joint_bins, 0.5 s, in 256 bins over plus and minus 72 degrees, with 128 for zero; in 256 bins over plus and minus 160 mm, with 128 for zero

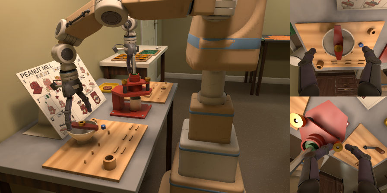R joints 111 -9 -125 83 -53 24 -120, 394 -43 182, 0 0 -100, 55 -83 0, 31, tips 0 -23 146, 0 24 147. L joints 94 17 -131 50 -64 31 -144, 480 325 112, -11 0 -99, -1 -100 0, 126, tips 0 72 146, 0 -72 147. Torso joints 523. Base. Camera 64 969 478, 23 -90 -37, -97 -24 -2

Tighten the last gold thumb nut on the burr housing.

134 124 118 130 142 134 60 68 128 127 128 128 128 128 128 128 128 128 128 128 128 255 128 128 128 128 128 128 128 128 128 128
